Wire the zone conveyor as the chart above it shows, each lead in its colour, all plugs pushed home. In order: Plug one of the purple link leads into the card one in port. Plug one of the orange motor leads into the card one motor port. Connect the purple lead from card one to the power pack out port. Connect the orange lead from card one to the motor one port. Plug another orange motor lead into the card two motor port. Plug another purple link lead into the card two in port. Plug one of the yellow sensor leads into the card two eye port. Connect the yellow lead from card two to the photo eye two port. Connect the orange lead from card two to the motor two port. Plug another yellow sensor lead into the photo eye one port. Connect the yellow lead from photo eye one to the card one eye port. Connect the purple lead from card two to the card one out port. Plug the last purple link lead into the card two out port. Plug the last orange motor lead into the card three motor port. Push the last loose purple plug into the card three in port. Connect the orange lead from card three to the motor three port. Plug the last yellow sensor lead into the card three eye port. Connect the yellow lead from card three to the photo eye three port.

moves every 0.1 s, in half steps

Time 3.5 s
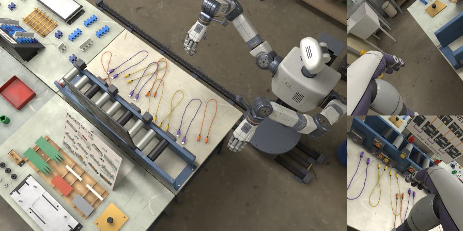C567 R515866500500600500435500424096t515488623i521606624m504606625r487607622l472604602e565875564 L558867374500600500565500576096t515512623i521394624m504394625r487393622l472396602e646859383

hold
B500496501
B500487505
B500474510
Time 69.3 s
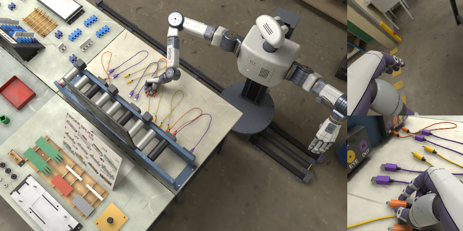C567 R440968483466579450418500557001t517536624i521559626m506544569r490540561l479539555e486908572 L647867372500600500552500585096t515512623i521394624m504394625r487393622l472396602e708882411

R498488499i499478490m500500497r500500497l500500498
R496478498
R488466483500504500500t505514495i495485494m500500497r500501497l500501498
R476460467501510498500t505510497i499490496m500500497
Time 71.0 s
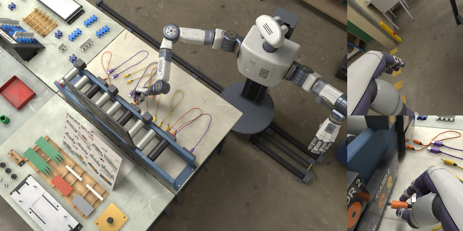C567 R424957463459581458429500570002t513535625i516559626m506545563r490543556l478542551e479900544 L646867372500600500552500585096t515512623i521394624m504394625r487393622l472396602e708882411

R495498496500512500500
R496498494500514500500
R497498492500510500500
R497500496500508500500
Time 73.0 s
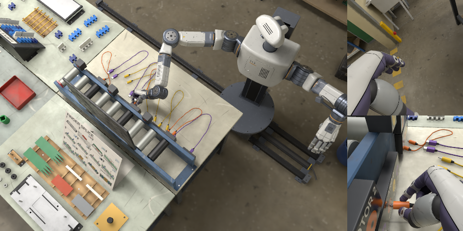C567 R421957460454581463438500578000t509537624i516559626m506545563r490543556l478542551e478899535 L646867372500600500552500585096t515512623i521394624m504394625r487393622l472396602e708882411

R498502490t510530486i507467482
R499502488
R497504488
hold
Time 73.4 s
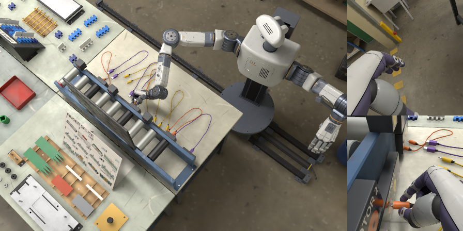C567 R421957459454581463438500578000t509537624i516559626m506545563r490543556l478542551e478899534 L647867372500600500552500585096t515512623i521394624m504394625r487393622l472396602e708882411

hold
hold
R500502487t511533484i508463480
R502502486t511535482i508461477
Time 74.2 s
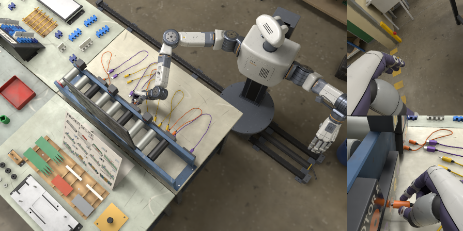C567 R421957459454581463438500579000t510538624i516560626m506545563r490543556l478542551e478899533 L647867372500600500552500585096t515512623i521394624m504394625r487393622l472396602e708882411

hold
R496504480
hold
R496504480
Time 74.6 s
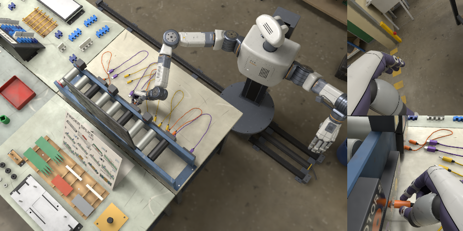C567 R421957458454581464438500579000t509539623i516560626m506545563r490543556l478542551e478899533 L647866372500600500552500585096t515512623i521394624m504394625r487393622l472396602e708882411

hold
R496504480t513533483i508460477
R494504480
Rt511535481
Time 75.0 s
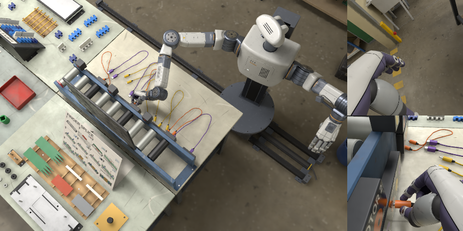C567 R421956458454581464439500579000t508540623i516561626m506545563r490543556l478542551e478899532 L647866372500600500552500585096t515512623i521394624m504394625r487393622l472396602e708882411

hold
hold
hold
hold
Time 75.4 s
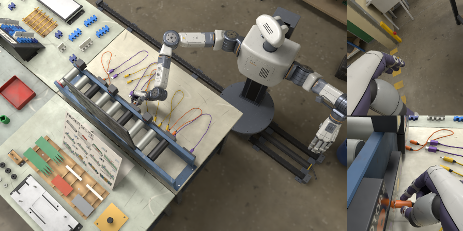C567 R421956458454581464438500579000t507541622i516561626m506545563r490543556l478542551e478899532 L647867372500600500552500585096t515512623i521394624m504394625r487393622l472396602e708882411

R499504484
R500504482
hold
R499506484
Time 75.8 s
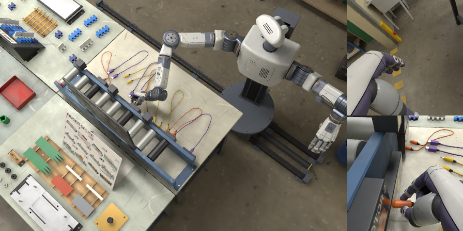C567 R420956457453581464439500579000t507541622i516561626m506545563r490543556l478542551e478899532 L647867372500600500552500585096t515512623i521394624m504394625r487393622l472396602e708882411

R499506484
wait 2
Rt513533482
R497506483
hold
R498506481
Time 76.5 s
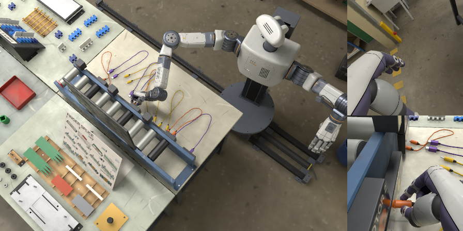C567 R420956457453581464439500579000t507541622i516561626m506545563r490543556l478542551e478899531 L647867372500600500552500585096t515512623i521394624m504394625r487393622l472396602e708882411

hold
hold
hold
R497502492500498500500t507517493i504477491
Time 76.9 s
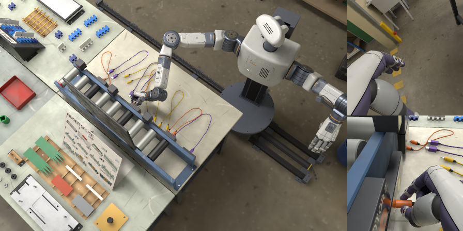C567 R420956457453581464439500579000t507541622i515562626m506545563r490543556l478542551e478899531 L647866372500600500552500585096t515512623i521394624m504394625r487393622l472396602e708882411

R500500500500500500500t500499500i500499500
R500500500t500498500i499502500
R500498500t500497500i499504500
R503488504t502489501i499508499m500500502r500499502l500499501e501490507
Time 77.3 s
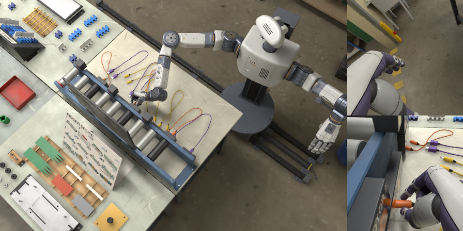C567 R421956457453581464439500579002t507538622i515565627m506545563r490543556l478542551e478899532 L646867372500600500552500585096t515512623i521394624m504394625r487393622l472396602e708882411

R507476512500498500500t505487501m500501504r501497503l501498505e501484516
R511468527500490500500t506491501i500502499m500499504r500498506l500499503
R513466544500480500500i500498500m500498507r500499504l501499505
R509478555499470502500t503499501i500497500m500499506l501499504
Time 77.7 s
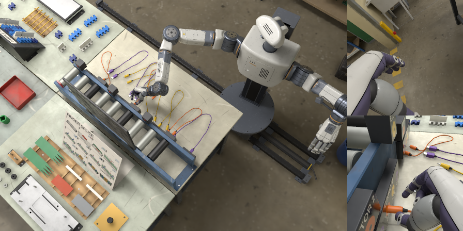C567 R422951461455581462435500576015t512527624i515570626m506545567r490540561l478540555e479897542 L646867371500600500552500585096t515512623i521394624m504394625r487393622l472396602e708882411

R507490556499464502500m500501504r500500502
R503498554498462499500m500500502r500500502l500499502
R502498552498462499500m500500502r500500502
R503502554499462502500r500500502l500500501
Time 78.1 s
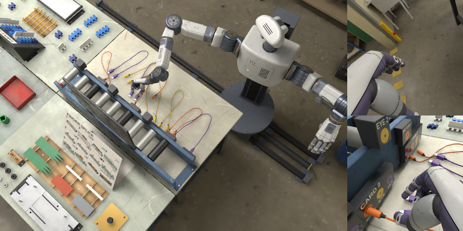C567 R424949474468580450415500553015t514526625i515568626m507544573r490540564l478539559e483903564 L646867372500600500552500585096t515512623i521394624m504394625r487393622l472396602e708882411

R501510549499462502500r500500502
R495542533497468501500
R491568515498476499500
R492564503500486500500
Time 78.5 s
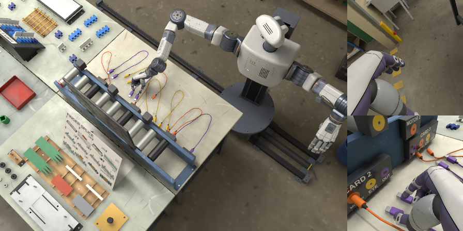C567 R424957481481580443405500532015t514526625i515568626m507544574r490540566l478539559e489909577 L646867372500600500552500585096t515512623i521394624m504394625r487393622l472396602e708882411

R495540497
R498520499
hold
hold
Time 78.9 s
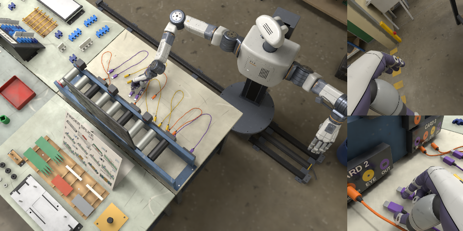C567 R423962481482580442405499530015t514526625i515568626m507544574r490540566l478539559e489909576 L646867372500600500552500585096t515512623i521394624m504394625r487393622l472396602e708882411

hold
R500514491500510500500
R499526484498516499500
R500530487500512500500
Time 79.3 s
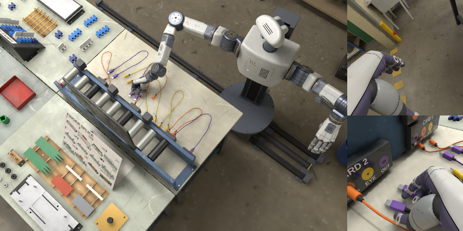C567 R423965479478579443407500536015t514526625i515568626m507544574r490540566l478539559e487908573 L646867372500600500552500585096t515512623i521394624m504394625r487393622l472396602e708882411

R500526496501506498500
R499516502
hold
hold
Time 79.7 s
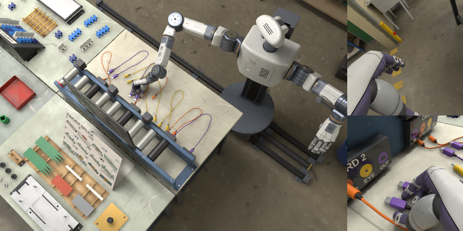C567 R423967479477579444407500538015t516526625i515567626m507544574r490540566l478539559e486908571 L647867372500600500552500585096t515512623i521394624m504394625r487393622l472396602e708882411

hold
R500504500t499506500i500494500
hold
R501504498500500500500t499506500i500493500
Rt499506500i500493500
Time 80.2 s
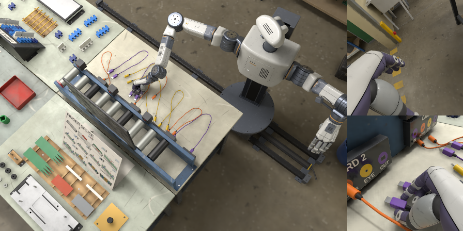C567 R423967478477579444407500538007t516531625i515562626m507544574r490540566l478539559e486908571 L646867372500600500552500585096t515512623i521394624m504394625r487393622l472396602e708882411

Rt499505500i501493500
R499506502t500504498i501495498
Rt500511496i502488495m500500498r500501498l501500499
R498504499t501518493i503482492m500500497r500500497l501500497
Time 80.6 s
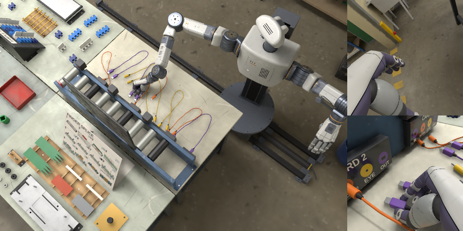C567 R423968478477579443407500538004t516532625i516559626m507544573r490540565l479539559e486908571 L647867372500600500552500585096t515512623i521394624m504394625r487393622l472396602e708882411

R498500499t501521492i504480492m500500497r500500497
R497494501m500500497r500500497l501500497
R499484502t500514496i501486495m500500497r500500497
R502468501t502508498i497491497m500500497r500500497l500500498
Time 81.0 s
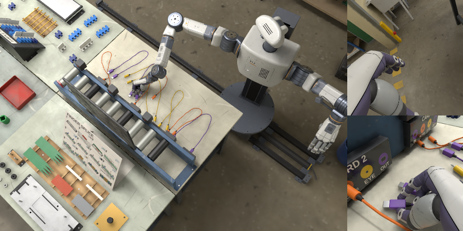C567 R423967478477580444407500538002t514535624i521559626m507544570r490540562l479539556e486908571 L646867372500600500552500585096t515512623i521394624m504394625r487393622l472396602e708882411

R504442495500502500500t504507498m500500497r500500497l500500498
R510422489500506500500t505509498m500500497l500500498
R525426470500516500500i500489496m500500497r500501498l500501498
R540444448500526500500t502510497m500500497r500501498l500501498
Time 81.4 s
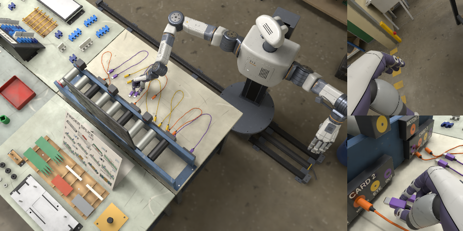C567 R424954477475579444409500541004t516533624i517559626m507544566r490540559l479539553e486906570 L646867372500600500552500585096t515512623i521394624m504394625r487393622l472396602e708882411

R551470429500532500500t501512496i501488496
R551498424500534500500t501515495i502486495m500501498r500501499l500501499
R537536436500530500500t501517494i503484494e475476393
R518558451500522500500t501514495i502486495r499501499l500501499
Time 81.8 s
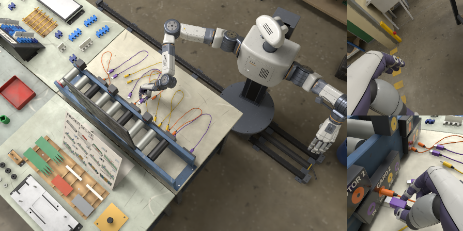C567 R434949463463579451421501561004t517533624i516559626m507545563r490541557l478541552e480901550 L646867372500600500552500585096t515512623i521394624m504394625r487393622l472396602e708882411

R499544464500512500500t500509497i501491497r499501499
R488518474r500502499
R491502487t501509498
R497500496r500501500
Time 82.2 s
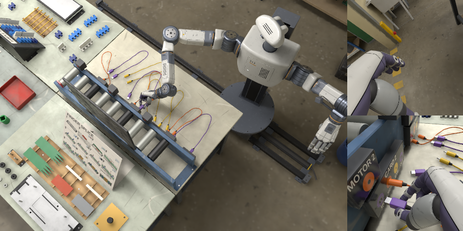C567 R434957456459579454426501567004t516533624i516559626m507545563r490543556l478542551e478900541 L646867372500600500552500585096t515512623i521394624m504394625r487393622l472396602e708882411

hold
hold
hold
R498500499500496500500
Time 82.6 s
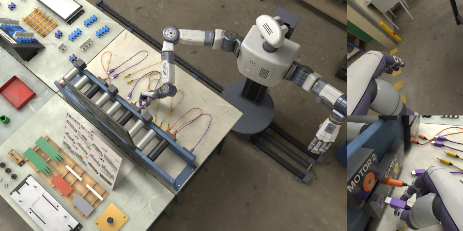C567 R433957456459579454426501567004t516533624i516559626m507545563r490543556l478542551e478900541 L646867372500600500552500585096t515512623i521394624m504394625r487393622l472396602e708882411

R496500498500492500500
R496500498502490501500
R495500497502490501500
R494500495500494500500
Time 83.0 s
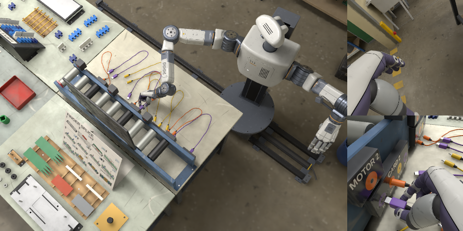C567 R433957455462579452421500562004t516533624i516559626m507545563r490543556l478542551e478901542 L646867372500600500552500585096t515512623i521394624m504394625r487393622l472396602e708882411

R493500492
R493500488500502500500
R493500488500504500500
R493500490
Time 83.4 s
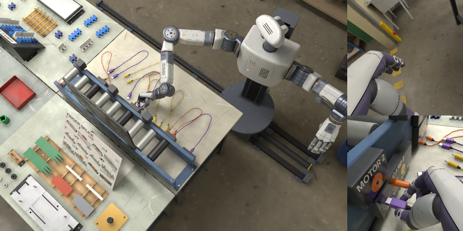C567 R431957454462579452421500562004t516533624i516559626m507545563r490543556l478542551e478901540 L646867372500600500552500585096t515512623i521394624m504394625r487393622l472396602e708882411

Rt503512497i502489497
Rt503513496i502487496
Rt504515495i503485495
Rt504520493i504479492
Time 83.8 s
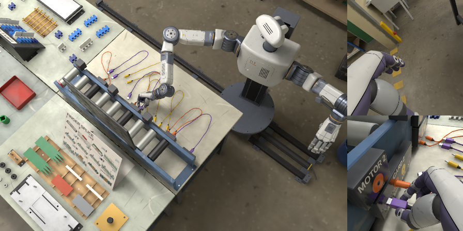C567 R431957454462579453422500563003t515534624i516560626m507545563r490543556l478542551e478901540 L646867372500600500552500585096t515512623i521394624m504394625r487393622l472396602e708882411

R498500495499502502500t505530486i506469484m500500501r500500501l500500501
Rt505535483i506464480
R499500493500504500500t506535482i506463479
R499500493500506500500r500500499l501500500
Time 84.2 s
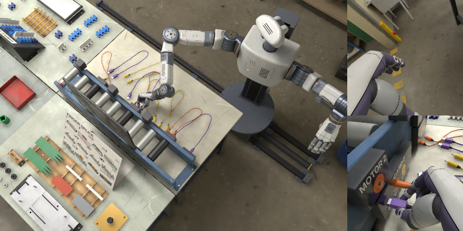C567 R431957453461579453423500564002t515535624i516559626m507545563r490543557l478542552e478901539 L646867372500600500552500585096t515512623i521394624m504394625r487393622l472396602e708882411

R500500491500508500500m500500499
R498500490500510500500
R496500489500508500500
R496502489498506499500
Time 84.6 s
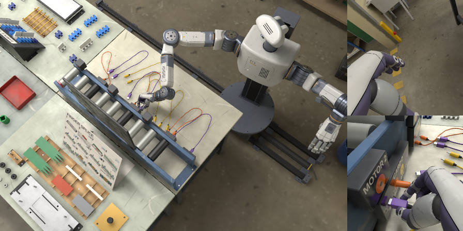C567 R431957453458579456427499569002t514536624i516559626m507545562r490543556l478542551e478900535 L647867372500600500552500585096t515512623i521394624m504394625r487393622l472396602e708882411

R496502489498506499500
R495502487500506500500
R493502486499506502500
R493502486499506502500
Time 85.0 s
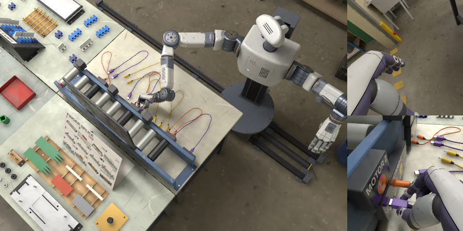C567 R431957452456579458431500572001t513536623i516560626m507545562r490543556l478542551e478900532 L647867372500600500552500585096t515512623i521394624m504394625r487393622l472396602e708882411

R494502484500506500500t510534483i508464480
R492502483500504500500
R492502483497504501500
R492502483497504501500
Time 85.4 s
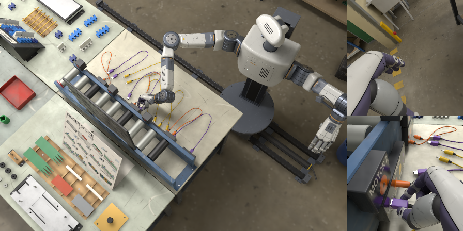C567 R430957451454579460434500575001t513536623i515560626m507545562r490543556l478542551e478900530 L647867372500600500552500585096t515512623i521394624m504394625r487393622l472396602e708882411

R493504486
R493502486500500500500
hold
R492502485
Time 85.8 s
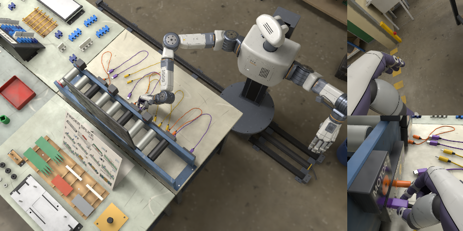C567 R430957451453579461435500576001t513536623i515560626m507545562r490543556l478542551e478900529 L647867372500600500552500585096t515512623i521394624m504394625r487393622l472396602e708882411

hold
Rt511533483
R493504486
hold
Rt510525489i506471487
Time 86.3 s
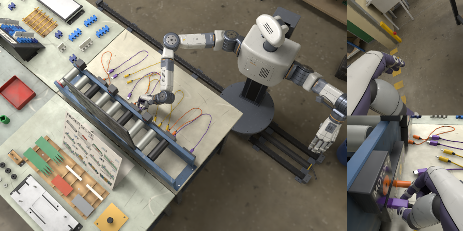C567 R430957451453580461435500576001t513537623i515560626m507545562r490543556l478542551e478900528 L647867372500600500552500585096t515512623i521394624m504394625r487393622l472396602e708882411

R496502494t503509498i501489497
R500500500500500500500t500499500i500501500
Rt500497500i500503500
R500500500t500495499i499504499
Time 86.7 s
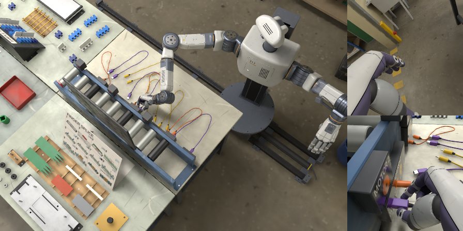C567 R430957451454580461435500576005t512534623i515564626m507545562r490543556l478542551e478900529 L646867372500600500552500585096t515512623i521394624m504394625r487393622l472396602e708882411

R504488506t502490500i500507499m500499505r500498504l500499501
R511476514t502492501m500499504r500499503l500498505
R529474532500502500500i500503500m500499507r500498507l500499504e501484531
R547482551500504500500m499500506l500499502
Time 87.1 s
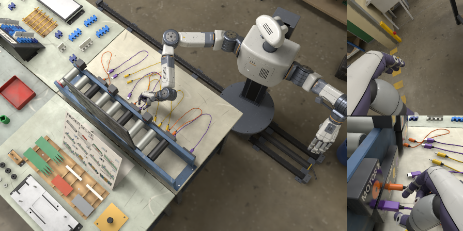C567 R435952456453579461436500577016t514525624i515570625m507544569r490541562l478540555e478898533 L646867372500600500552500585096t515512623i521394624m504394625r487393622l472396602e708882411

R562500566498506499500i500499500m499500506r500500504l500500502
R572518573501508498500m500499503r500500502
R567532569501508498500t501500500m500500502r500500502
R557540558500506500500i500499500m500500502l501500502
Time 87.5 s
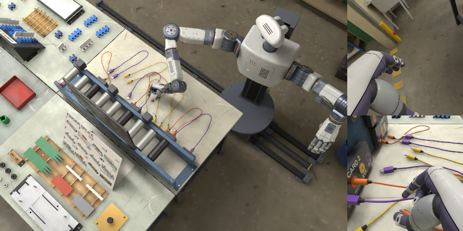C567 R448957470451579463440500580016t515525624i515569626m506543573r490540565l478540557e479900545 L646867372500600500552500585096t515512623i521394624m504394625r487393622l472396602e708882411

R533540533i500499500r500500501
R510532511
R500520500l500499501
hold
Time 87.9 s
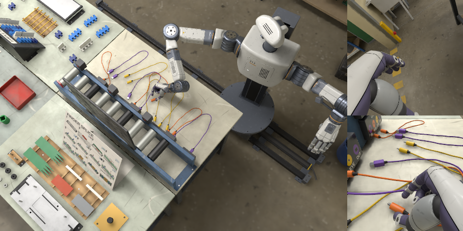C567 R451962473451579464441500580016t515525624i515569626m506543574r490540566l479539559e479903547 L646867372500600500552500585096t515512623i521394624m504394625r487393622l472396602e708882411

hold
hold
R495516496501502498500
R491530491
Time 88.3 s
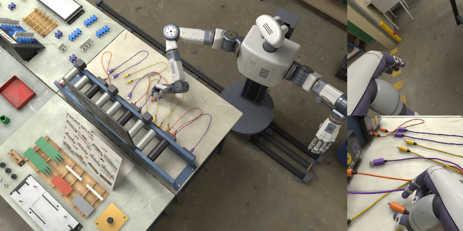C567 R451963473451580464441500581016t515525624i515569626m506543574r490540566l479539559e479903546 L646867372500600500552500585096t515512623i521394624m504394625r487393622l472396602e708882411

R494530495
R498520499
R500510500
hold
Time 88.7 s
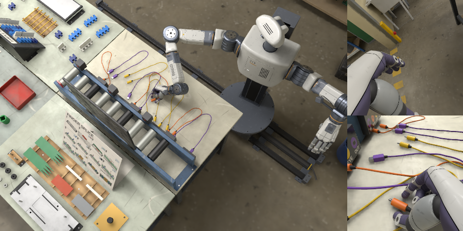C567 R450968472451580465441500581016t516525624i516569626m506543574r490540566l479539559e478904544 L647867372500600500552500585096t515512623i521394624m504394625r487393622l472396602e708882411

R500504500
hold
Rt499504501i499495500
Rt499504500
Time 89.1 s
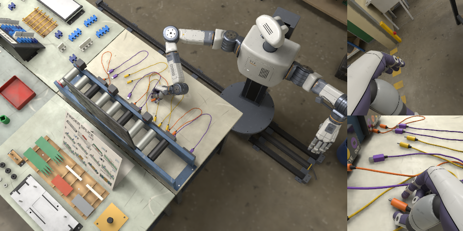C567 R450967472451580465441500581015t516526624i515569626m506543574r490540566l479539559e479904544 L646867372500600500552500585096t515512623i521394624m504394625r487393622l472396602e708882411

R500502500t499505500i500494500
R500504500t499506500i500493500
Ri501493500
Rt500505500i501493500
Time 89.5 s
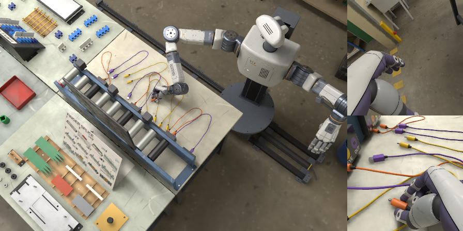C567 R450967472451580465441500581005t516532625i516560626m506543575r490540566l479539559e479904544 L647867372500600500552500585096t515512623i521394624m504394625r487393622l472396602e708882411

R500506500t499506499i501492499
Rt499505498i500494498
R500504500t500511496i502488495m500500497r500500498l500501498
R500502500t501518494i503483493r500500497l501500497
